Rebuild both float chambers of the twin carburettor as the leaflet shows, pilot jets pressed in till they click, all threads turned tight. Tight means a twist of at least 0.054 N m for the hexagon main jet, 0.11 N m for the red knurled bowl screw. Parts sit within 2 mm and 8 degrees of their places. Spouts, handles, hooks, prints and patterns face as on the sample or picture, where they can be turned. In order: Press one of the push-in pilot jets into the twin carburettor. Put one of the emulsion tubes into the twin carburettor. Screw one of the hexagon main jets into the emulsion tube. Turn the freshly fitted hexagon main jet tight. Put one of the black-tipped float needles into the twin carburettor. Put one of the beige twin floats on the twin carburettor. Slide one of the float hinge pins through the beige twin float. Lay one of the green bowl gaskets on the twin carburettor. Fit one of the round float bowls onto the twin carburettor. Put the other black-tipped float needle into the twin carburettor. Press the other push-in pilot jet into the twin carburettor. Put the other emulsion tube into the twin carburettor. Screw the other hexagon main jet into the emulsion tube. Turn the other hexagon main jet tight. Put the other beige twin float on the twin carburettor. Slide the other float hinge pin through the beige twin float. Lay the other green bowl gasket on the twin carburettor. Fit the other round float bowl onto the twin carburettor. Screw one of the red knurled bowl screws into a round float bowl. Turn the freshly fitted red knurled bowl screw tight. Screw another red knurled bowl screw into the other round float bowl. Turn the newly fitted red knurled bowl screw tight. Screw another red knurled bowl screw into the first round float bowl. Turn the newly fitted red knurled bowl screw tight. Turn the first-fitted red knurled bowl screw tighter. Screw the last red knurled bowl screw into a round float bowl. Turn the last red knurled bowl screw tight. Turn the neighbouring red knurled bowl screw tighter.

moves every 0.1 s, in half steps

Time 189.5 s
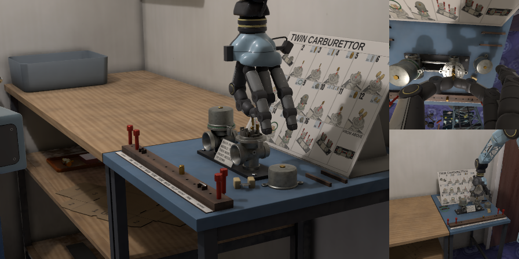C513 R534573587499600500546501411000t500487658i530600673m500508660r470600674e455428548

R500508500
hold
hold
R500498500
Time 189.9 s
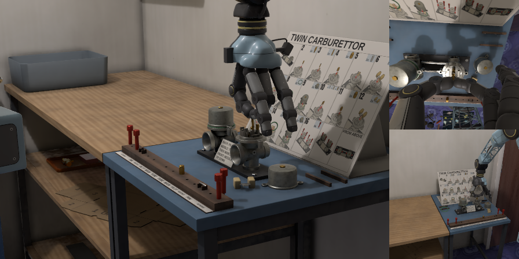C513 R534574587499600500546501411000t500487658i530600673m500508660r470600674e455428548

R500494500499500502500
R500494500496500507500
R502498501492500512500
R504506501494500511500
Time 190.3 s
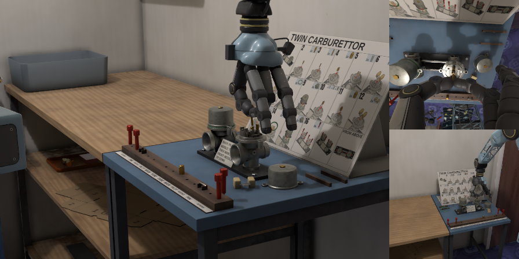C513 R534573587496600499546501411000t500487658i530600673m500508660r470600674e456429549

R502512501
R498508499499500502500
hold
hold
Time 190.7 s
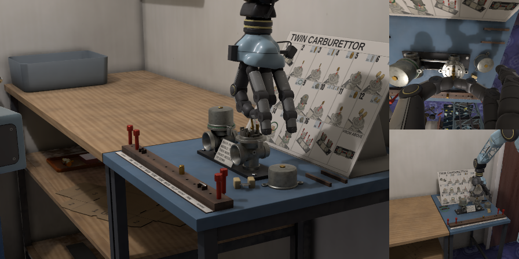C513 R534574587492600497546501411000t500487658i530600673m500508660r470600674e458431550

hold
R500496500
R500490500
R500490500
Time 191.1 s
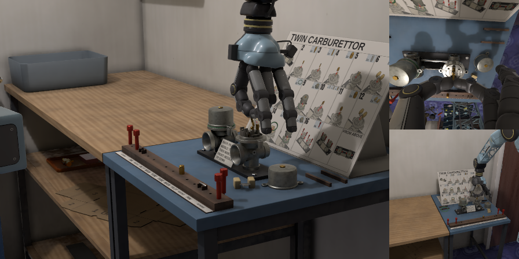C513 R534573587492600497546500411000t500487658i530600673m500508660r470600674e458431549

R500494500
hold
hold
hold
R500498500495500509500
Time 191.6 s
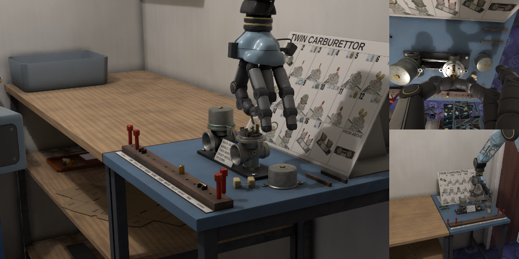C513 R534572587492600497546500411000t500487658i530600673m500508660r470600674e457430549

R502498501490500518500
R504502501493500517500
R502506501
hold
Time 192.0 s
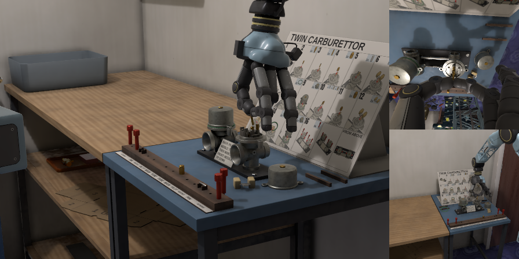C513 R534573587483598492546501411000t500487658i530600673m500508660r470600674e461435551

R499502497
R500504500
hold
hold
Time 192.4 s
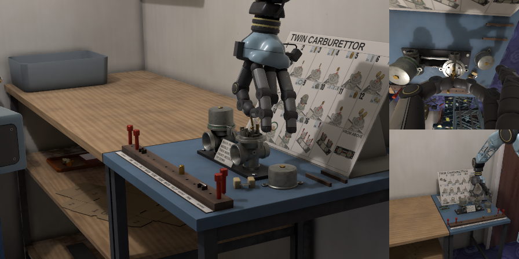C513 R534573587483598493546501411000t500487658i530600673m500508660r470600674e462435551

hold
R501500498
hold
R501500498
R501502498
hold
R500504500
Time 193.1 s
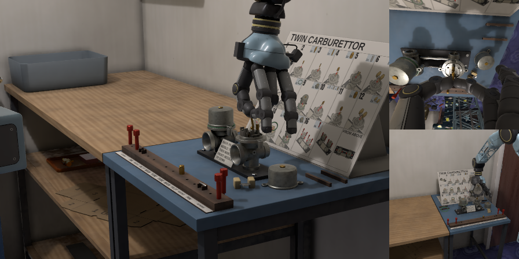C513 R534573587483598493546501411000t500487658i530600673m500508660r470600674e462435551

hold
hold
hold
hold
R498500499t500505497m500495498
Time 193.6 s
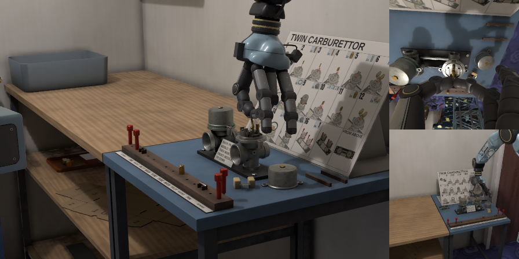C513 R534573587483598493546501411000t500487658i530600673m500508660r470600674e462435551

hold
R499500502
hold
hold
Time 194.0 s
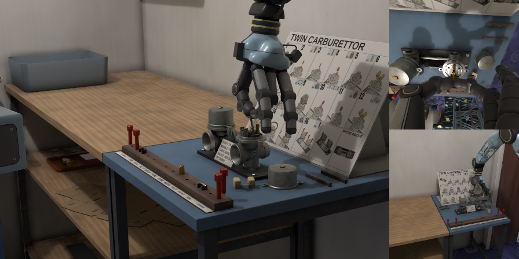C513 R534574587484598493546501411000t500487658i530600673m500508661r470600674e462435551

R500502500
hold
R501502498
Rm500494497
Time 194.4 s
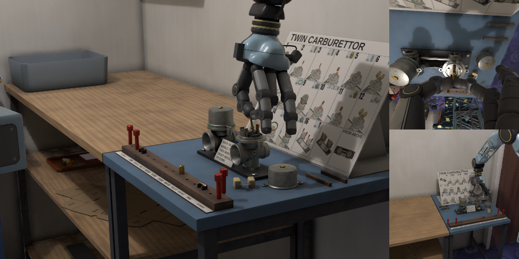C513 R534574587483598492546501411000t500487658i530600673m500508661r470600674e462435551

hold
hold
R500502500
R500504500
hold
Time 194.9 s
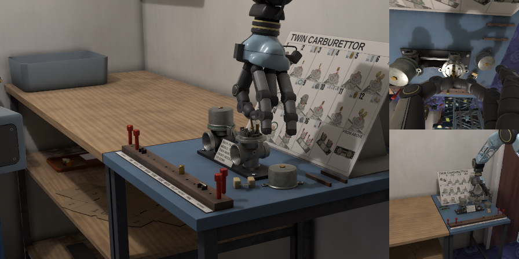C513 R534574587483598493546501411000t500487658i530600673m500508661r470600674e462435551

hold
hold
R500502500
R500506500
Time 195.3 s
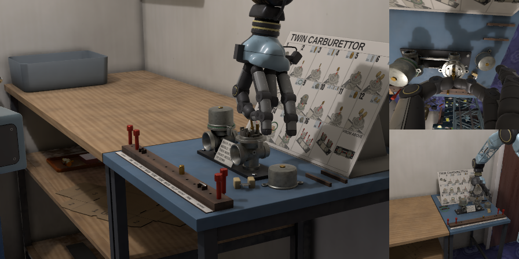C513 R534574587483598493546501411000t500487658i530600673m500508661r470600674e462436551

R500510500501500498500
R500510500501500496500
R498510499502500494500
R498508499
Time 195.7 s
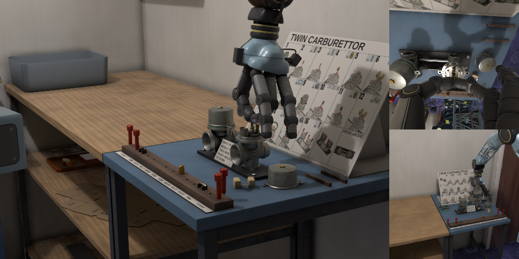C513 R534576587486599493546501411000t500487658i530600673m500508661r470600674e462436552

hold
hold
hold
hold
Rt500502499m500497499
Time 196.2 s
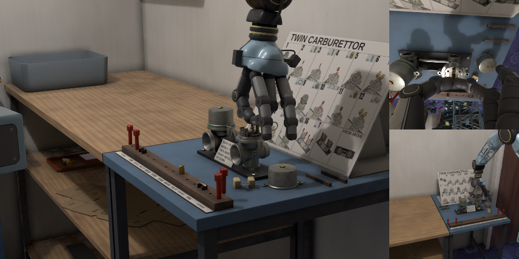C513 R534577587486599493546500411000t500487658i530600673m500508661r470600674e461436552

Rt500499500m500499500
Rm500501500
Rt500496500i500512493m500505500r500512493
Rt500493500i500515491m500508499r500518489
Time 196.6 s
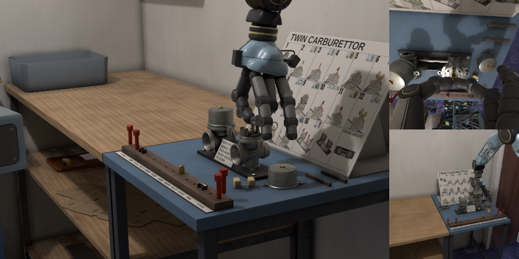C513 R534577587486599493546500411002t500485658i530606670m500511661r470606671e461436552

Ri500516490m500508499r500519488
Rt500496500i500513491r500513490
Rt500499500i500510492r500508494
hold
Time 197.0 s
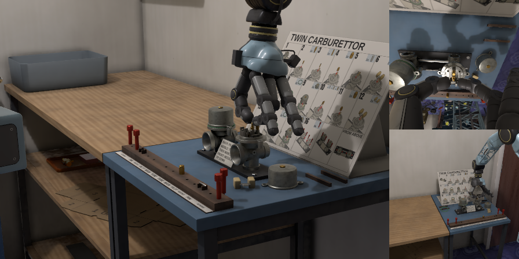C513 R534577587486599493546500411013t500481658i530622659m500517660r470622659e461436552

hold
R500494500i500504496r500501499
R501486498r500501499
R501482498
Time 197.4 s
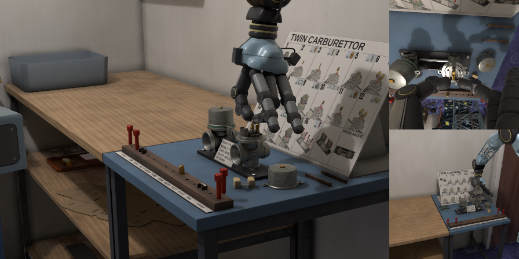C513 R534575587486599493546500411013t500481658i530621660m500517660r470624657e461435552

Ri500503497
hold
hold
hold
R489496496501494498500t500498500i500503497m500502500
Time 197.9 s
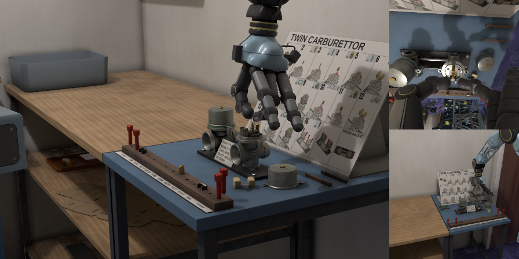C513 R534575587486599493546500411013t500481658i530620661m500517660r470625657e461434551

R473496491503486497500
R447504483504472495500
R424518474504462493500i500503497
R411528469506454494500
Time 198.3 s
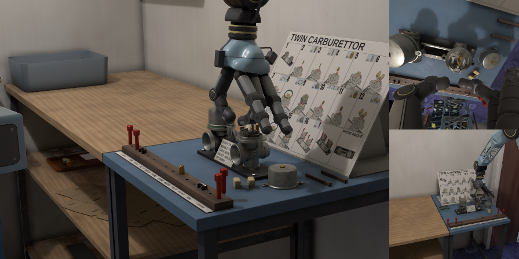C513 R522577583492599494563501423017t500479658i530618663m500519660r470625657e455428548

R406532465506452494500i500503497
R410538465506452494500i500503497
R412542467506454494500
R419542472508458496500
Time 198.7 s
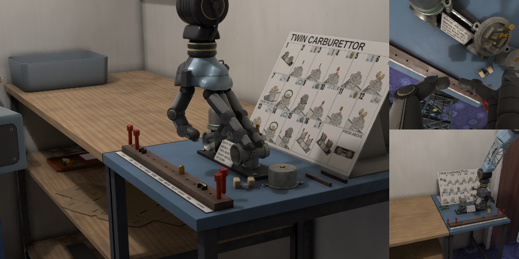C513 R505584576498600497585500448017t500479658i530616665m500519660r470625657e450421542

R431540473507464498500
R453534483505476497500i500506495
R471524491503486499500
R489512496
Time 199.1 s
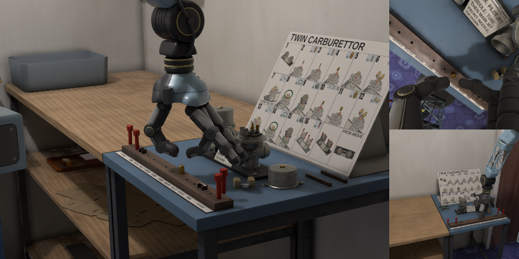C513 R496590573500600500592500462017t500479658i530618663m500519660r470625657e450419540

Ri500505496
Ri500505496
R500500500i500505496
Ri500504496
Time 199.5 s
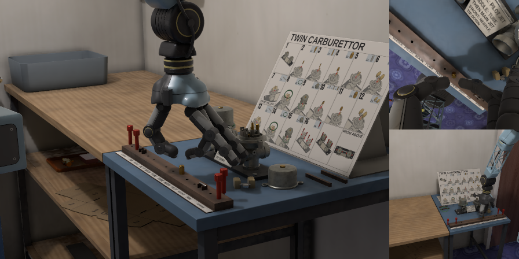C513 R496590573499600500592501462017t500479658i530622660m500519660r470625657e450419540

R500506500
R501516498
R501524498
R501524498
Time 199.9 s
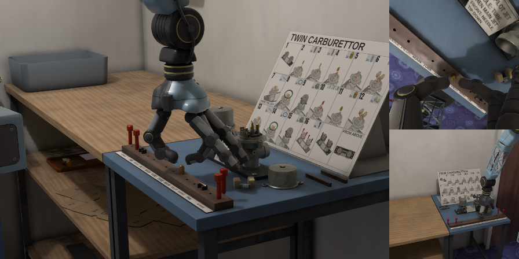C513 R496594573499600500592501462017t500479658i530624657m500519660r470625657e452421541

R500516500
R500508500
hold
R500500500
hold
Rt500502500m500498500
Rt500505500m500495500
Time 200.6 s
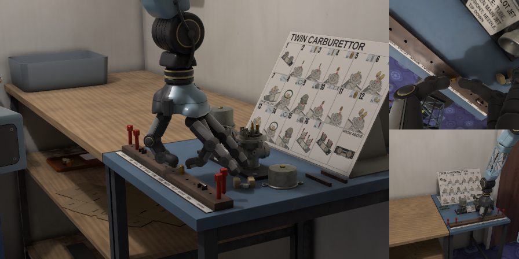C513 R496595573499600500592501462015t500480658i530624657m500518660r470625657e453422542

hold
Rt500504500m500495500
Rt500504500m500495500
Rm500495500
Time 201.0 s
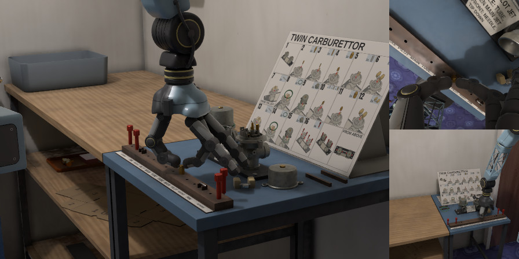C513 R496595573499600500592501462005t500484658i530624657m500513660r470625657e453422542

Rt500504500m500498500
Rt500501498i500499501m500497498r500499501
Rt500503497i500494505m500493496r500493506
Rt500505496i500493506m500490494
Ri500492506r500492506
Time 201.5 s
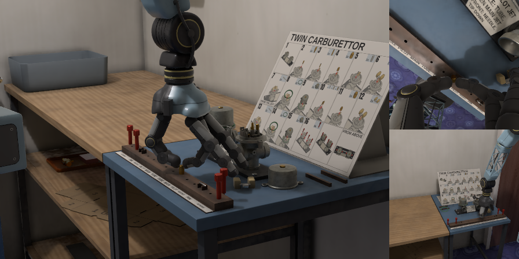C513 R496595573499600500592501462005t500484658i530620661m500512660r470620661e453422542

R500496500t500506496i500492506m500489494r500492506
R500492500i500492506r500492506
R500484500i500492505r500492505
R501480498i500492505r500492505
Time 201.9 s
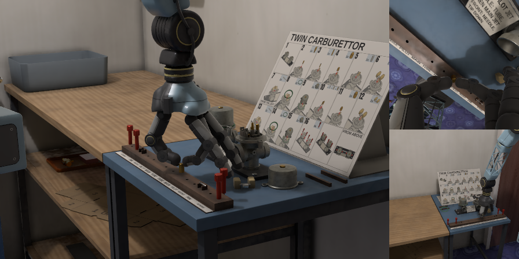C513 R496594573499600500592501462005t500484658i530611668m500512660r470611668e452421542

R501484498i500492505r500492505
Ri500492505r500492505
Ri500492505r500492505
Ri500493504r500494503
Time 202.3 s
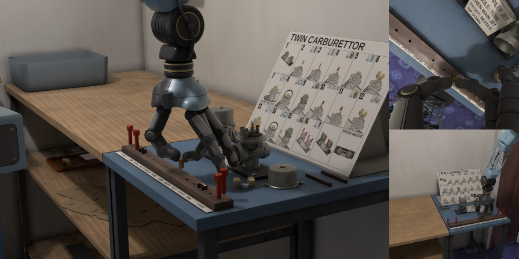C513 R496592573499600500592501462005t500484658i530601674m500512660r470601674e451420541

hold
R500492500
R500480500r500498500
R504456501500494500500
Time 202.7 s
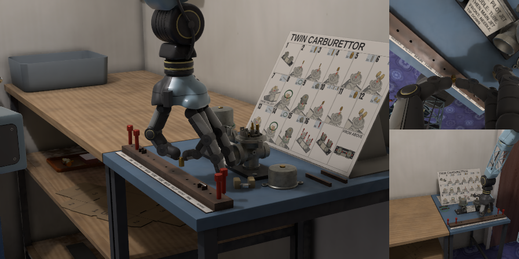C513 R496591573499600500592501462005t500484658i530597676m500512660r470597675e450419540

R510428503500486500500i500499500r500498501
R522408509500470500500
R537404514500448500500
R553418519500428500500i500499500
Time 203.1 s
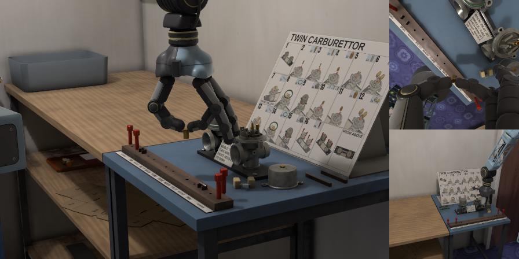C513 R500574575500600500598500481005t500484658i530596676m500512660r470595676e446412531

R564440523500412500500
R569460527497404501500
R571478527497402501500
R570490529500402500500
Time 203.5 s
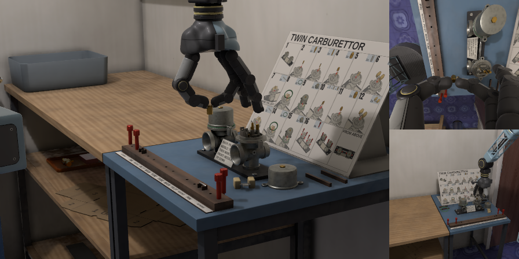C513 R513565580499600500590501544005t500484658i530595676m500512660r470595676e454412525

R569502527500402500500
R569512527500402500500
R567522526500406500500
R562526524502414501500
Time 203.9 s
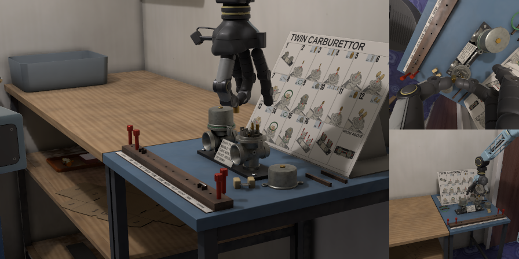C513 R525566585499600499550501587005t500484658i530595676m500512660r470595676e468419524

R545526517503436499500
R528524511503460499500
R511514506501482498500
hold
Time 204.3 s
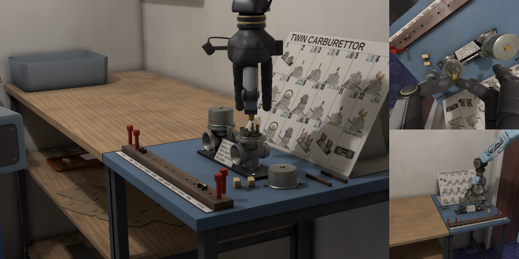C513 R533571588499600500512500599005t500484658i530595676m500512660r470595676e476425523

hold
hold
R501506498
R503514499
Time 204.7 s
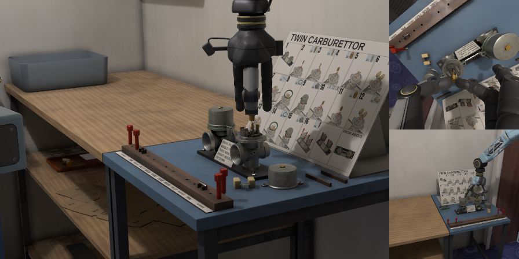C513 R534571588499600500511500599005t500484658i530595676m500512660r470595676e476425524

R503518499
R500514500
R498512499
R500510500
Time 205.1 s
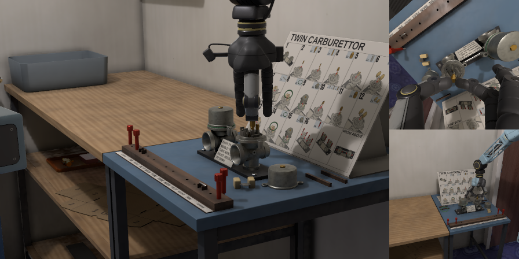C513 R534574588499600500511500599005t500484658i530595676m500512660r470595676e477426525

R500508500
hold
hold
R500502500500524500500t500508496m500487493
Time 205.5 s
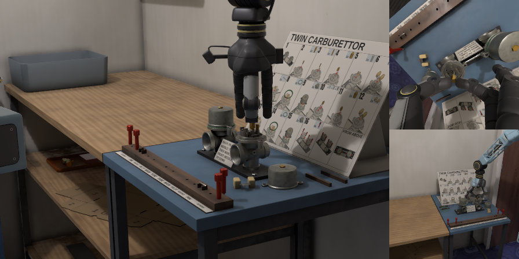C513 R534575588499600500511500599005t500484658i530595676m500512660r470595676e477427525

R500502500500550500500m500486492
R500502500500578500500t500509495
R500502500502596501500
R500502500500608500500
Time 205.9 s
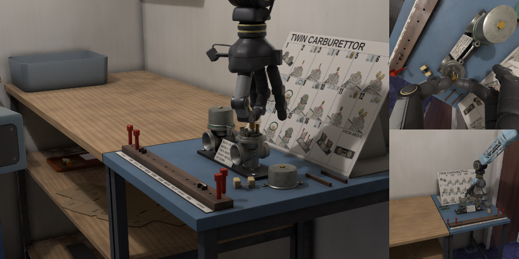C513 R534575588499600500547500588005t500484658i530595676m500512660r470595676e473426529

R498502499500612500500
R498502499500612500500
R498502499500610500500
R497500501500610500500
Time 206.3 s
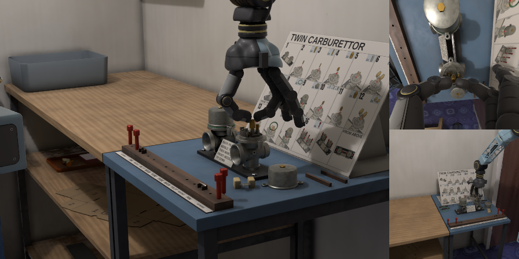C513 R534575587499600500598501522005t500484658i530595676m500512660r470595676e467426537

R497500501500610500500
R497500501500610500500
R497500501500610500500
R497500501500610500500
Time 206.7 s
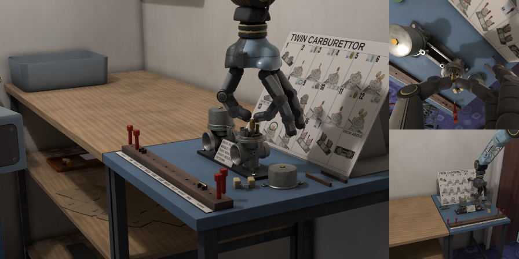C513 R534575587499600501586501448005t500484658i530595676m500512660r470595676e460428544

R497500501498608499500
R497500501498606499500
R497500501500606500500
R497500501500606500500
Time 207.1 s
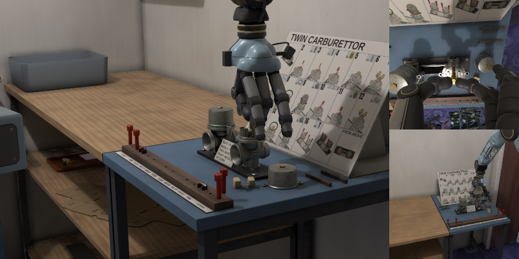C513 R534576587499600500528501404004t500484658i530595676m500512661r470595676e453430552

R497500501500606500500
R497500501500604500500
R497500501500594500500
R497500501499560502500
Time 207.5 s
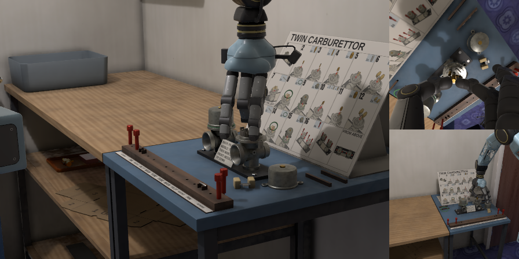C513 R534576587499600501458500409004t500484658i530595676m500512661r470595676e447434559

hold
hold
Rt500508496
R498500499500496500500t500504498m500493496
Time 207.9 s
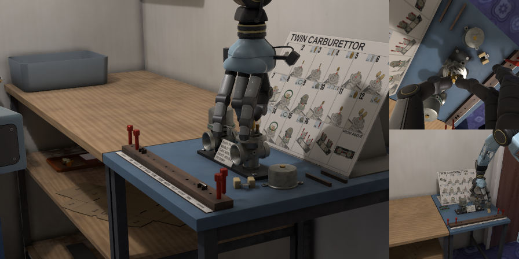C513 R534576587499600500449500414004t500484658i530595676m500512661r470595676e446435560

R498498499500486500500t500499500m500499500
R498496499500454500500m500501500
R498494499500420500500t500499500
R500494500500400500500t500498500i500502499m500502500r500502499
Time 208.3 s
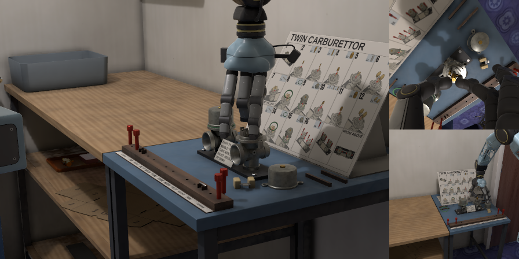C513 R533575587499600500475500403005t500484658i530595676m500513661r470595676e448433557

R502496501500394500500t500497500i500515492m500504500r500516492
R502500501500394500500i500517491r500522487
R503500499500396500500i500516490r500520487
R503500499500396500500i500515489r500511491
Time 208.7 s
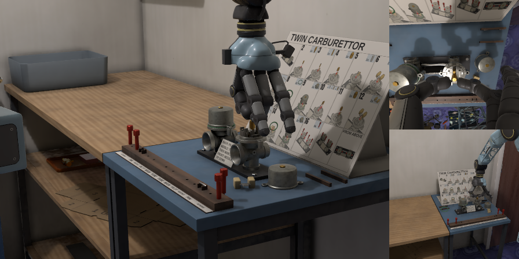C513 R534575587499600500538500408011t500481658i530609669m500516661r470612667e455429550

R500500500500394500500i500513490r500509492
R500498500502392501500i500509493r500509492
R500498500502392501500i500505496r500508493
R503500499502392501500
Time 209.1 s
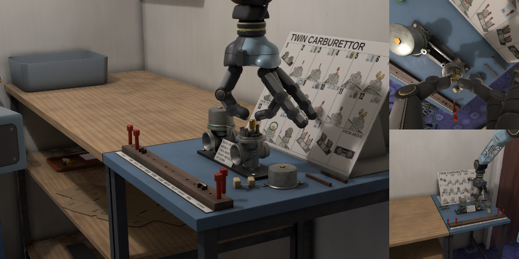C513 R534574587499600500594501467012t500481658i530623658m500517661r470618663e461427542

R500502500500390500500i500502499r500506494
R502500501500390500500r500503497
R500500500500392500500
R502500501500392500500
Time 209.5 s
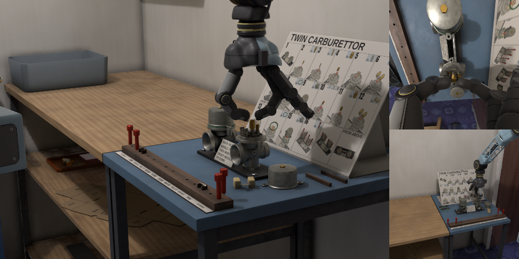C513 R534575588499600500591501541012t500481658i530625657m500517661r470618663e468426534

R500504500500392500500r500503497
R500508500500396500500
R500508500499430502500
R500504500499470502500
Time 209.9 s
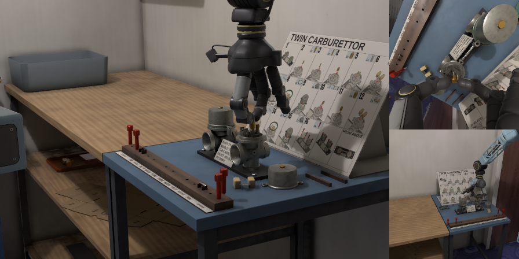C513 R534576588499600500545500589012t500481658i530625657m500517661r470616665e474426528

R500500500r500506495
hold
hold
R500500500500504500500t500503500m500496500r500508493
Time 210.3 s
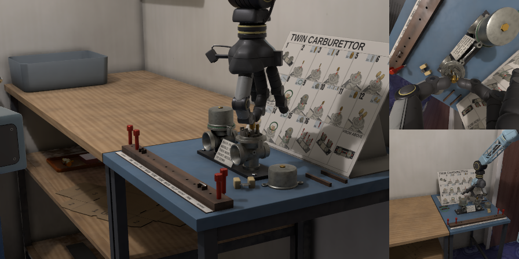C513 R534576588499600500543501590012t500481658i530625657m500517661r470618663e475427528

R500500500500508500500t500505500m500494500r500507494
R500498500500520500500t500505500
R500498500500536500500t500505499m500494499
R500500500500566500500t500502498i500499501m500494496r500501499
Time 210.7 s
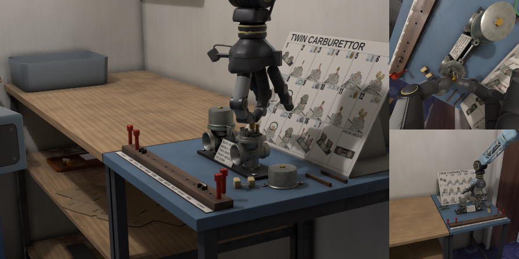C513 R534576588499600500555501583005t500484659i530625657m500513661r470624657e473426529

R500502500501592498500t500508494i500496503m500484489r500497503
R500500500501606498500t500514490i500493506m500475482r500493506
R498500499500608500500t500516489i500493506m500473481r500492506
R498500499500608500500t500518489i500492506m500472480r500492506
